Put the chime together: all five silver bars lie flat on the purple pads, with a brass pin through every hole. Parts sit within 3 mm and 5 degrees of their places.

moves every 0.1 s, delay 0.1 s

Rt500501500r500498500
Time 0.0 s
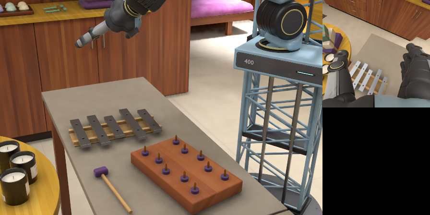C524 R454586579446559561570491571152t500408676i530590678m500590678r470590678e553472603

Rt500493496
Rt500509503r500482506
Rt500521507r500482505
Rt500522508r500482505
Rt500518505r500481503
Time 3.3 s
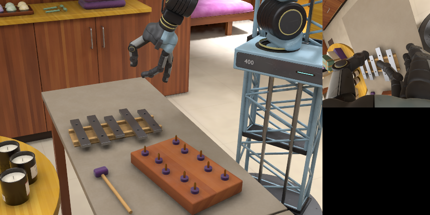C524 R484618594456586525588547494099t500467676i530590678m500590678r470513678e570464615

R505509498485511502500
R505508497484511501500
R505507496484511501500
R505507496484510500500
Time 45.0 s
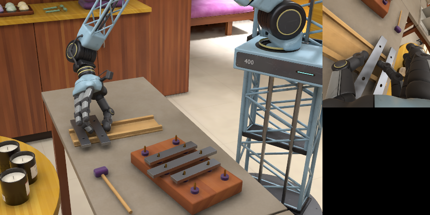C524 R449655557529563428441453435101t500466676i530590678m500590678r470513678e500519610

hold
Rt500502500r500490495
Rr500484493
R500500500r500484493
Rt500502499r500485492
Rt500504499r500485492
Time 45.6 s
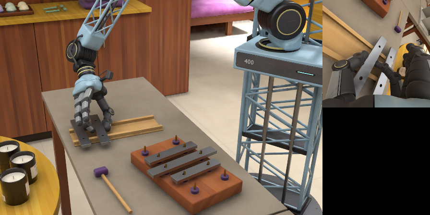C524 R448655557529563428441453435101t500465677i530590678m500590678r470504674e500519610

Rt500507497r500485491
Rt500510497r500485491
Rt500512496
Rt500515496
hold
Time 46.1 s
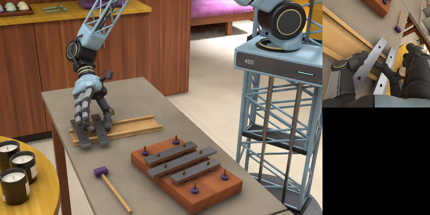C524 R448655557529563428441453435102t500465676i530590678m500590678r470502673e500519610

hold
R500491500
R502481499500502500500
R509472494500507500500
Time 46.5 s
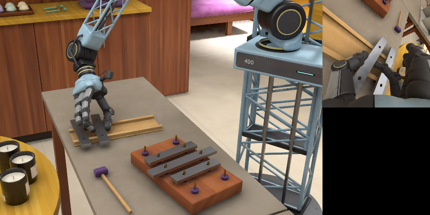C524 R448654557529563428441453435101t500466676i530590678m500590678r470502673e501518610

R517470488500512499500e526463503
R523473483500516499500
R526479482499518500500
R527485481499519500500
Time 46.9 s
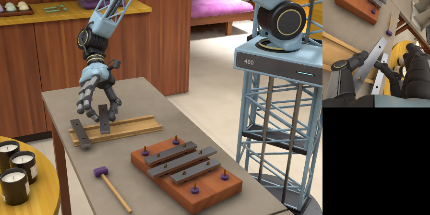C524 R454642552517563424430453446101t500466676i530590678m500590678r470502673e511504611

R527489481500519499500
R526491482500519499500
R526493482499518499500
R524494483499517499500
